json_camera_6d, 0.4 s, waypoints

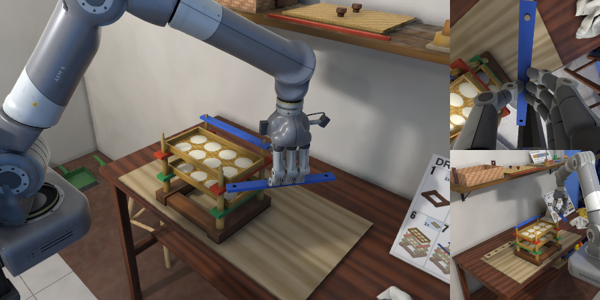R 142 60 911, 0 85 52, 19 51 -84, 3, tips 0 -15 176, 30 12 178, 0 12 178, -30 11 179. Camera 786, 2 -85 -52
{"arm": {"position": [0.142, 0.060, 0.911], "rotation": [0.982, -0.098, 0.164, 0.191, 0.512, -0.837], "gripper": 0.003, "thumb": [0.000, -0.015, 0.176], "index": [0.030, 0.012, 0.178], "middle": [0.000, 0.012, 0.178], "ring": [-0.030, 0.011, 0.179]}}

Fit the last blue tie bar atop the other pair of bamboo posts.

{"arm": {"position": [0.033, -0.023, 0.903], "rotation": [0.970, 0.139, -0.198, -0.241, 0.507, -0.827], "gripper": 0.000, "thumb": [0.000, 0.002, 0.168], "index": [0.030, 0.004, 0.174], "middle": [0.000, 0.004, 0.174], "ring": [-0.030, 0.002, 0.175]}}
